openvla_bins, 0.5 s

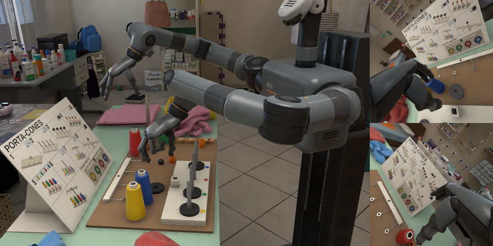R -229 -104 1219, 3 93 37, -95 14 -29, 96, tips 17 -13 122, 29 106 123, 6 107 125, -18 107 121. L -79 96 1030, 3 93 37, 94 -15 30, 58, tips 17 -9 124, 27 -84 125, 6 -84 125, -13 -40 66. Camera 623, -3 -93 -37

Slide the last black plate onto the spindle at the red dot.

128 128 128 128 128 128 255 128 128 128 128 128 128 128 128 128 128 128 128 115 185 172 127 112 121 156 128 128 128 128 128 128 128 128 128 128 128 128
